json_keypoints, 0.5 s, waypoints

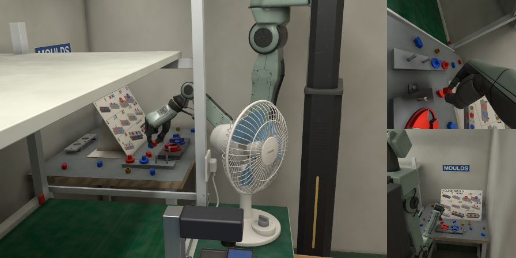R 548 14 875, 37 -20 -91, 63 77 9, 3, tips 19 40 148, 21 71 150, 8 54 76, -13 52 68. Base. Camera -149 1437 1371, 33 -90 -27, -94 -33 -3
{"arm": {"points": [503.6, 37.5, 983.7, 540.6, 4.5, 873.8, 555.4, 22.7, 875.8], "thumb": [19.5, 39.8, 148.1], "index": [21.3, 70.7, 150.1], "middle": [8.3, 54.1, 76.1], "ring": [-13.3, 51.9, 67.9]}, "base": [0.0, 0.0, 0.000]}

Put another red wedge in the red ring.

{"arm": {"points": [464.9, -7.4, 975.7, 502.7, -38.1, 865.6, 514.6, -22.1, 867.0], "thumb": [20.4, 48.1, 145.5], "index": [22.4, 63.4, 147.5], "middle": [8.3, 54.3, 76.2], "ring": [-13.3, 52.0, 67.9]}}
